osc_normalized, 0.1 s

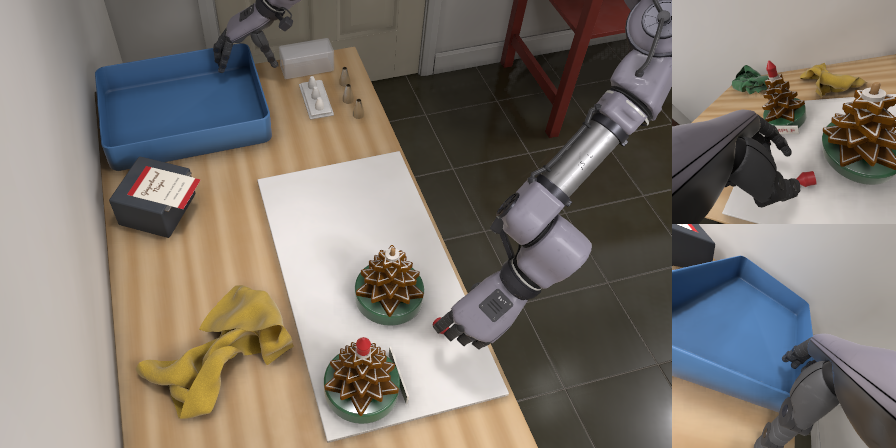R 621 41 52, 0 0 -100, 100 0 0, 96, tips 15 -12 123, 26 105 124, 5 106 125, -16 106 122, -40 102 103. L 273 736 74, 19 -29 -94, -76 -65 5, 19, tips 15 -23 125, 22 -70 126, 5 -44 75, -11 -40 66, -27 -38 59. Base. Camera 486 1317 1062, -3 -62 -78, -100 5 -1

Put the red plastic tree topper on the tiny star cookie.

[0.000, 0.000, 0.000, 0.000, 0.000, 0.000, -1.00, 0.000, 0.000, 0.000, 0.000, 0.000, 0.000, 0.000, 0.000, 0.000, 0.000, 0.000, 0.000, 0.000, 0.000, 0.000, 0.019, -0.032, -0.060, 0.001, 0.006, 0.000, 0.62, 0.000, 0.000, 0.000, 0.000, 0.000, 0.000, 0.000, 0.000, 0.000, 0.000, 0.000, 0.000, 0.000, 0.000, 0.000, 0.000, 0.000, 0.000]
